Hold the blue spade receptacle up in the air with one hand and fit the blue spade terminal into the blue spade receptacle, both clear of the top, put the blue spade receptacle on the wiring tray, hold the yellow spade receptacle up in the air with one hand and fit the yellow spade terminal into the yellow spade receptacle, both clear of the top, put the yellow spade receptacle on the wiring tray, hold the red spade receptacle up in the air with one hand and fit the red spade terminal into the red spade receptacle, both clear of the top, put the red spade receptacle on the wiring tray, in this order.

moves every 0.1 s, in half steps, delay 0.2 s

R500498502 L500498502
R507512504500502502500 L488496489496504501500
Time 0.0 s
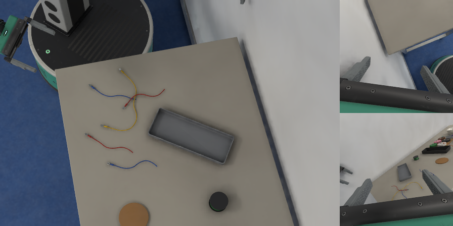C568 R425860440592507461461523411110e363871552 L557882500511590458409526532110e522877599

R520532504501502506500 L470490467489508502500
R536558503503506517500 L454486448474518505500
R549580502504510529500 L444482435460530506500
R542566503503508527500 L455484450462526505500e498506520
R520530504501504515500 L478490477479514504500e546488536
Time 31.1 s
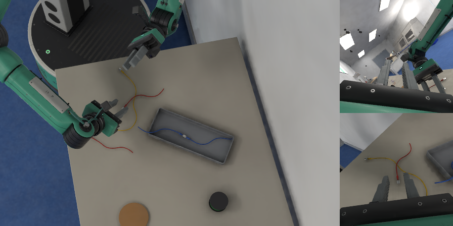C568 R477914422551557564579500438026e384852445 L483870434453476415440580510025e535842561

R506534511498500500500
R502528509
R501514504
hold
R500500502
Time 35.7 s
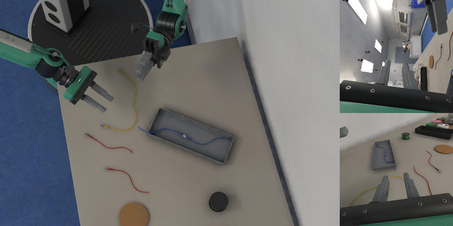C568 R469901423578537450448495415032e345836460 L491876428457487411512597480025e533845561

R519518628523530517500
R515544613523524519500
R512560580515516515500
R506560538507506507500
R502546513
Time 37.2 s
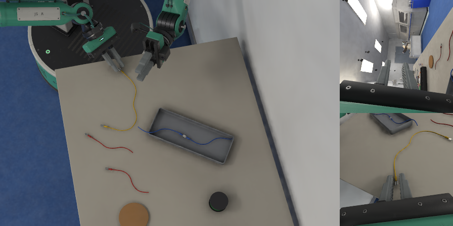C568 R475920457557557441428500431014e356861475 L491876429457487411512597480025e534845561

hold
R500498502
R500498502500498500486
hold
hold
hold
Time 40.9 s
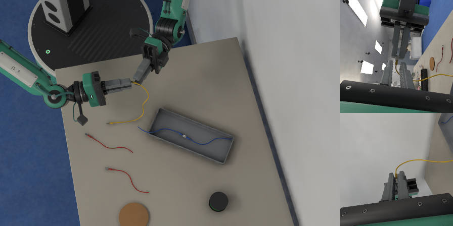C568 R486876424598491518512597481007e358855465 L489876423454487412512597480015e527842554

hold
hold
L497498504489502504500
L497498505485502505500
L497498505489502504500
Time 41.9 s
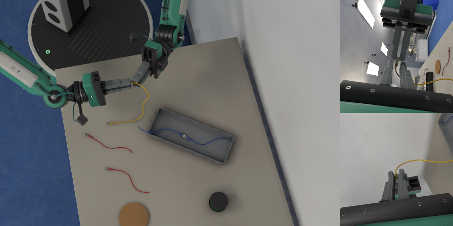C568 R486876424598491518512597481007e358855465 L488876423453479414509596472015e523844552

hold
hold
L499496504
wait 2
R500496502500500500511
hold
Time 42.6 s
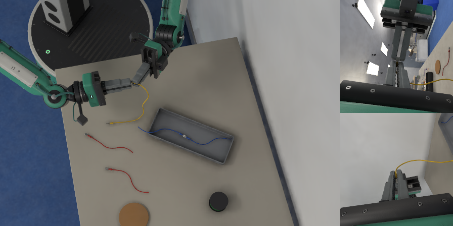C568 R486876424598491518512597481007e358855465 L488876423453479414509596472004e523844552

R499498504
hold
R485502501502500500500
R460506494504500503500
R448512487511500515514
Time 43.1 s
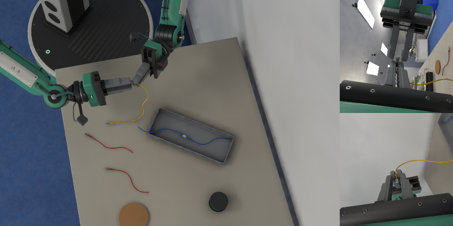C568 R486876424598491518512597481018e357855465 L488876423453479414509596472004e523844552

R456516487526500534500
R470518488535500546500
R480522488541504551500e484370417
R486524487540510553500
R488524487538514553500
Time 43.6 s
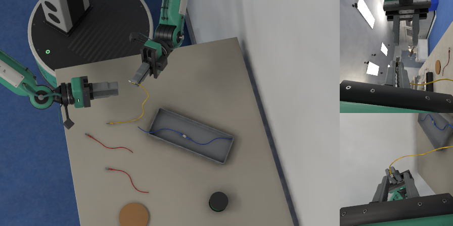C568 R475881420598513518486599502032e349832453 L488876423453479414509596472004e523844552

R490524490537516550500
R491526492537520550500
R491524492533522550500
R492518490524522542500
R493514493521520535500
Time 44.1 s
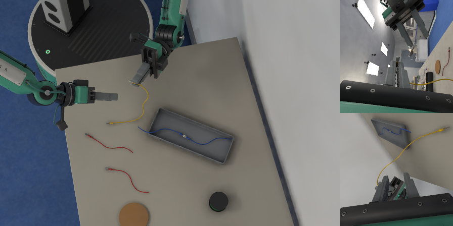C568 R473889417584552516446575539032e359801435 L488876423453479414509596472004e523844552

R493516496520520533500
R493518494519524535500
R495520493517526536500
R495522493519530539500
R494526491518536542500e516554499
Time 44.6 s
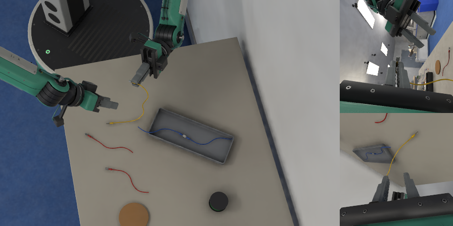C568 R471894414564576512437543565032e362801433 L488876423453479414509596472004e523844552

R494528491515542546500
R494530489513546548500
R496528491510548549500
R495528493506548548500
R497532495503548546500
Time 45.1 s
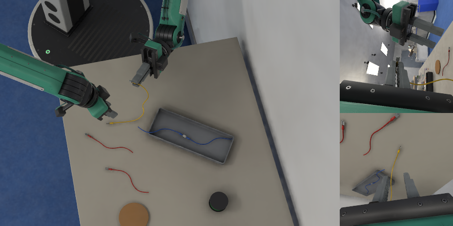C568 R470902410531595505456509589032e370816432 L488876423453479414509596472004e523844552

R497538495499548543500
R496544497497536532500
R496550499499518516500
R495542503
R497520504
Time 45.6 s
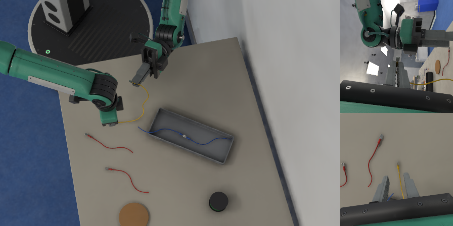C568 R469913408501600500487500599032e383831432 L488876423453479414509596472004e523844552

hold
R499498504
hold
R499506506500500502482
R500518512
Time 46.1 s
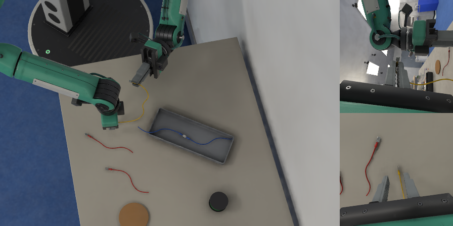C568 R469916408500600500487500599032e384833433 L488876423453479414509596472004e523844552

R501526515
R500526510
R499516506
R500506502
hold
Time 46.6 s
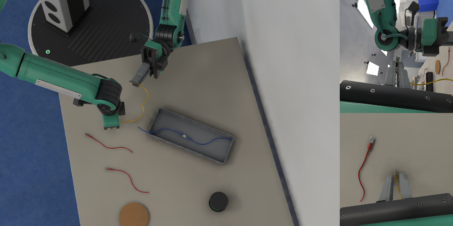C568 R469922410500600500487500599014e385836434 L488876423453479414509596472004e523844552

hold
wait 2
L501500506508500512500
R502496502498500500486 L502500509517500528500e509498504
L504502511526498542500e514500509
R499492504 L504502511530498551500
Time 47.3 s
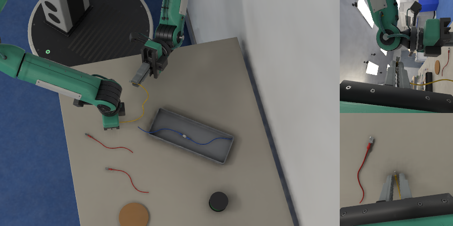C568 R469923410500600500487500599014e385836434 L488876423454480413503597476004e524844553

R499468504501500496500 L502502511531498557500
R499440504503500486500 L502502509531498559500
R503418507505500464500 L502500509531498559500
R506412511509498445500 L502500511529496559500
R511408517512496433500 L502502511526494561500
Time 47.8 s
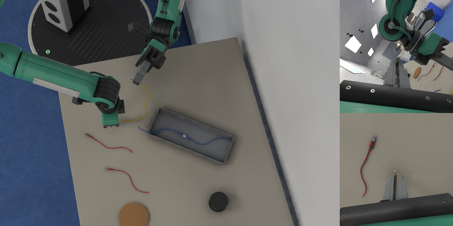C568 R470914410507600501487500599005e378828433 L489877424465485408455589503004e528846558

R514410519510496433500 L502502511524494560500
R515426517508498442500 L504502509519494549500
R514444513507500456500 L503500507513496537500
R512454513506500462500 L503500505512496533500e495508503
R510454512505498464500 L503500505510496531500
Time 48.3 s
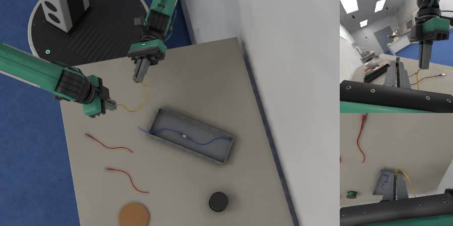C568 R473893414557582510485499599005e363803433 L490878426476491403417554516004e528853564

R508460512504498468500 L501500506509496526500
R507464514504498472500 L501500506507496524500
R507466514503500474500 L501500506505496524500
R508466512503500474500 L501498504505496524500
R508466512503500474500 L499498504507496524500
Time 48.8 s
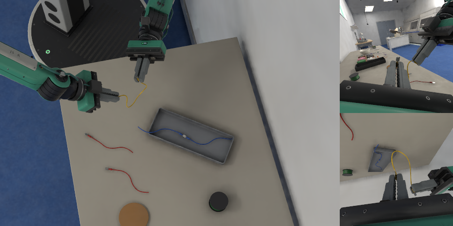C568 R475884417577562514484499599005e362792432 L491879427481493402406529516004e526856566

R513458515504498468500 L501500506507496528500
R520446522507498456500 L501500506509494537500
R528438524507500446500 L503502505510494541500
R544440525506500442500e496576507 L502504492506494530500
R558450528507500446500e499614514 L502504482503496515500
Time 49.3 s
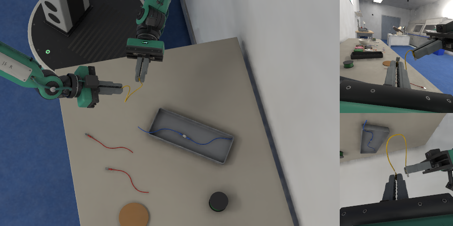C568 R480873420592535516483498599005e362793433 L491880427487496401401501513004e522862570

R563474523505500464500e505612515 L499502484
R550500516
R532500511 L501498504500500500500
R511500508500500500500 L501496506
hold
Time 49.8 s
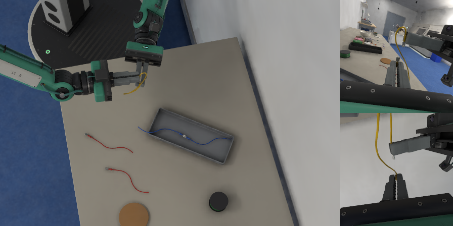C568 R494866425598504517483500599005e363815435 L492881424490498401401490511004e520861567

R497498504
hold
hold
hold
hold
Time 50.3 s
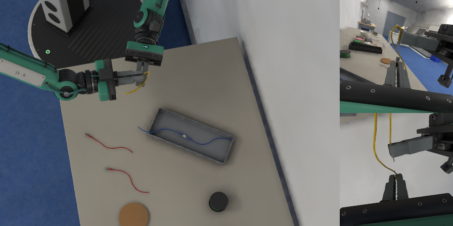C568 R494866425598504517483500599005e363815435 L492881424490498401401490511004e520861566

R493506505498508498500
R488514508496514497500
R490518508496514499500
R495516505496512499500
R498510502
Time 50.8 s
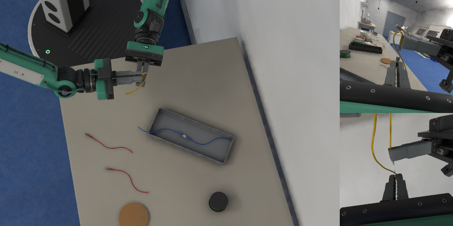C568 R493869426599503510490502599005e361818437 L492881424489498401401490511004e520861566

hold
hold
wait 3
R497496505
hold
hold
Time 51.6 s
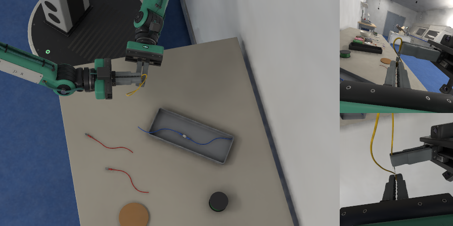C568 R493870426600503507493502600005e360820438 L492881424490498401401490511004e520861566

hold
R502500502500506500500
R502502500500510500500
R499506504
R497506504
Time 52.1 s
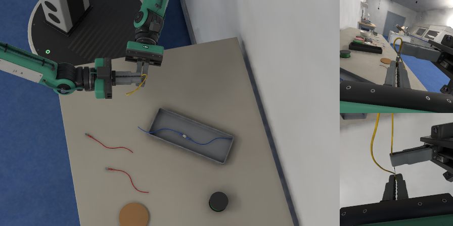C568 R493871426600503503497502600005e359821440 L492881424490498401401490511004e520861566

R497508504
R498510502
hold
hold
R497504504
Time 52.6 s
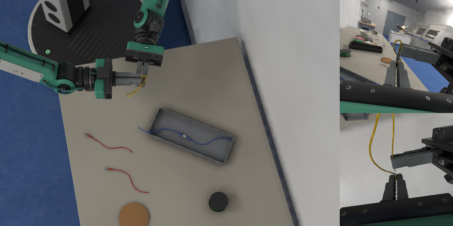C568 R493872426600502503497502600005e360823440 L492882424490498401401490511004e520861566

hold
hold
R499498504
R499492504
R499488504
R499488504
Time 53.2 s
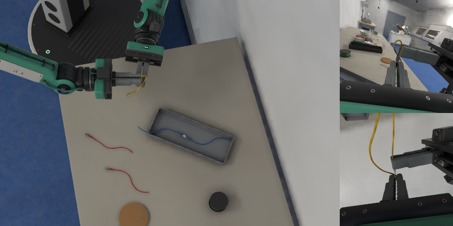C568 R493872426600502503497502600005e359823440 L492881424490498401401490511004e520861566

hold
hold
hold
hold
R499498504500504502500
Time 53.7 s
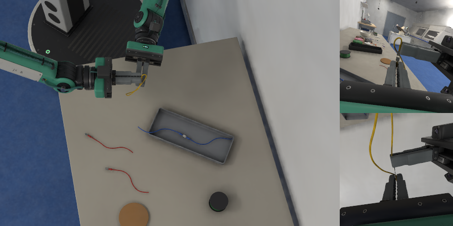C568 R493871426600503503497502600005e359822440 L492881424489498401401490511004e520860566

R499502506499506506500
R499504506
R497504504
R498504502
R498504502
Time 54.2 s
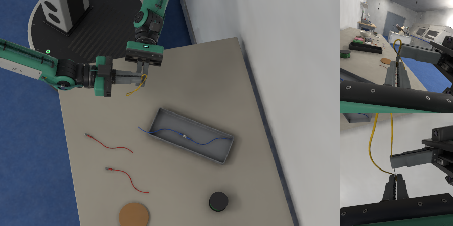C568 R493872426600506500500503600005e358823441 L492881424489498401401490511004e520861566

R500504502
R497504504
R497504504
hold
hold
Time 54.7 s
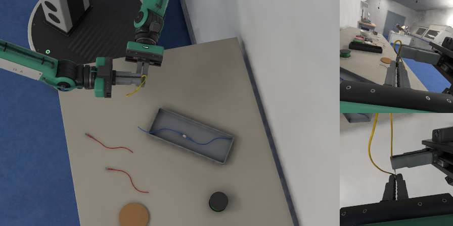C568 R493872426600505500500503600005e359823441 L492882424489498401401490511004e520861566

R497506504
R497508504
R497510504
hold
R497506504
hold
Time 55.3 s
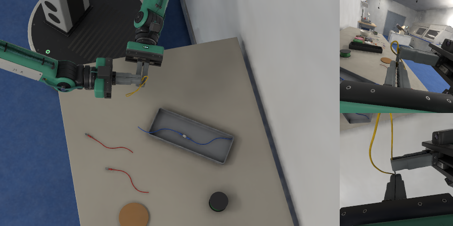C568 R493873426600505500500503600000e359824441 L492882424490498401401490511004e520861566

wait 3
R495504503498500498500
R495504503499500494500
R495506503500500492500
R495508503498500489500
R495508503498500491500
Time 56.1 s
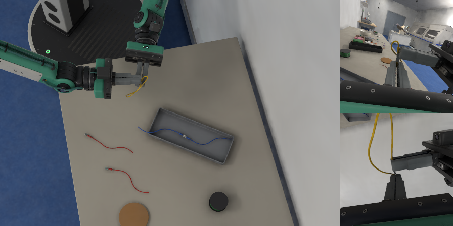C568 R493873426600500500500503600000e359827442 L492882424489498401401490511004e520861566

R495508503499500494500
hold
R497508504500500502500
hold
hold
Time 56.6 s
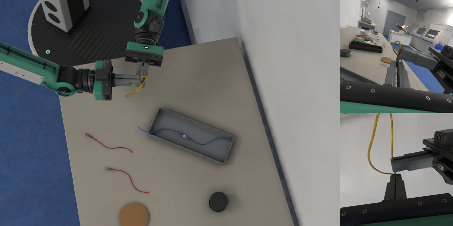C568 R492873426600492501500504600000e360831444 L492882424490499401401490511004e520861566

R497504504
R497500504
R499498504
R499498504500500502520
R499498504
hold
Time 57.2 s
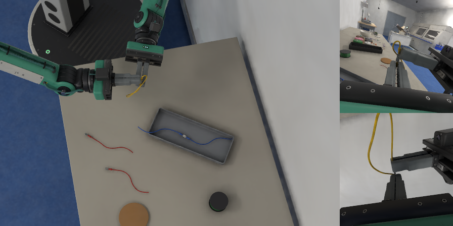C568 R492873426600493501500504600012e359830444 L492881424490497401401490511004e520861566

hold
R499496504500498502500
R501496504501486504500
R502494502503472507500
R504494501502460509500
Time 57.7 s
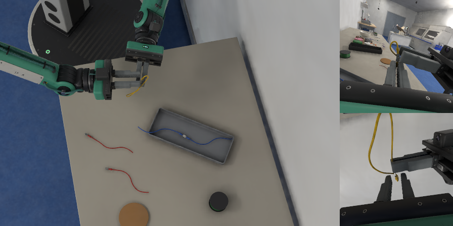C568 R492873426600494505496504600020e360828442 L492881424490497401401490511004e520860566

R504494503502452511500
R503494505503446515500
R501494506503440517500
R503496507505438517500
R503498507505440517500
